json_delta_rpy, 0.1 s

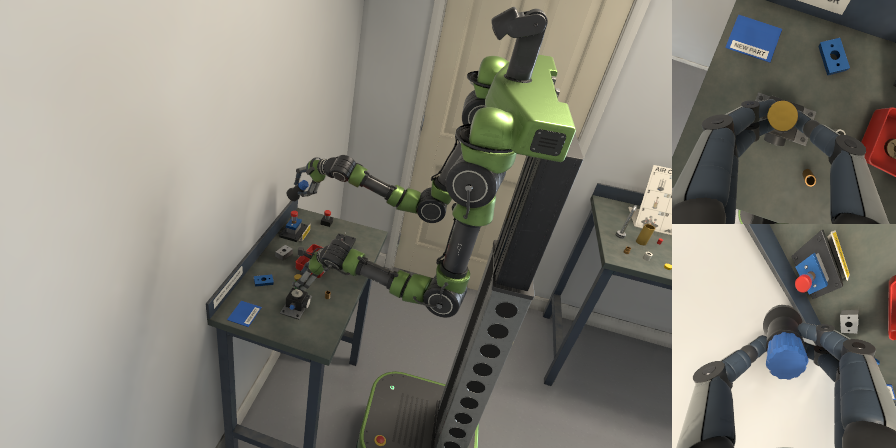R 676 -267 1103, 56 -5 -83, -71 50 -50, 28, tips 0 -24 144, 12 23 146, -12 21 145. L 542 108 970, 53 12 -84, 18 -98 -3, 14, tips 0 16 144, 12 -16 146, -12 -16 146. Base. Camera 173 1297 2094, 18 -80 -57, -96 -27 9

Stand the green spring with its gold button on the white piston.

{"right": {"grip": 0.11}, "left": {"position": {"x": 0.4, "y": -0.2, "z": -4.1}, "grip": 0.00}}
